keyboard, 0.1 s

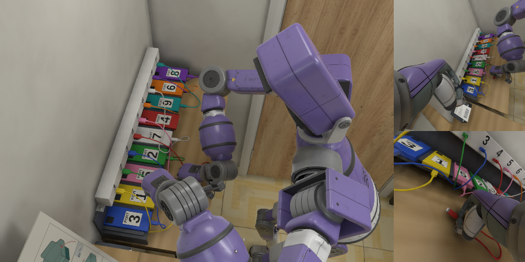R -37 1220 620, -13 99 1, -88 -12 47, 0, tips 18 37 107, 19 52 108, 6 44 69, -10 41 61. L -70 814 380, 0 100 0, 58 0 -82, 5, tips 17 -32 106, 18 -62 108, 6 -43 74, -10 -41 66. Base. Camera 2078, 0 82 58, 100 0 0

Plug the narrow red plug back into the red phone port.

R> thumb 0 1 0 middle 0 0 -1
